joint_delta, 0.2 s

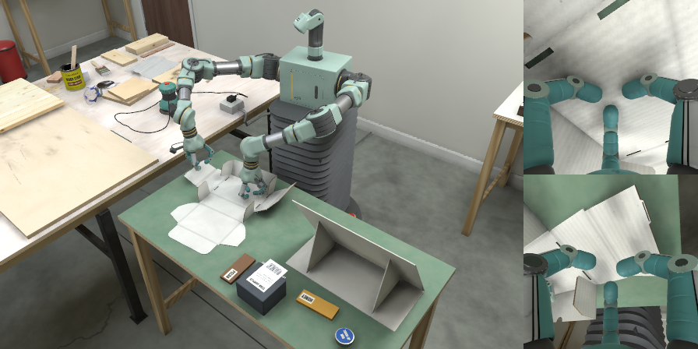R joints 104 43 -117 83 -90 80 -18, 560 -261 63, 1 20 -98, -88 -46 -10, 30, tips 0 -27 133, 14 8 128, -23 13 133. L joints 96 5 -116 75 -100 74 45, 556 -17 -3, 7 -5 -100, 100 -3 7, 24, tips 0 22 129, 16 -10 126, -16 -9 127. Torso joints 282. Base. Camera 1722 836 1236, -65 -44 -62, -53 85 -4

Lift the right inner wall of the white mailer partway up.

R477530497474506491445507t500500500i509505505m500500500 L487499496496495491503511t500503503i506498507m494497505 B500500500
